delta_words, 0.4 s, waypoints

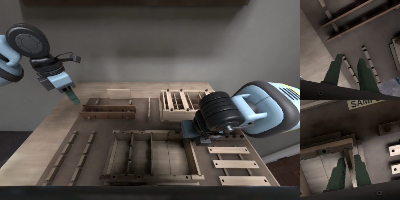R 157 387 170, 0 99 13, 100 0 -1, 18. L -308 283 290, 0 100 0, 77 -1 -64, 30. Base. Head 0 45. Camera 1369, 0 71 71, 100 0 0

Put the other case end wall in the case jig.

R right 45 up 72 away 12 tipnear 2 L right 56 down 40 away 100 cw 25 E501500
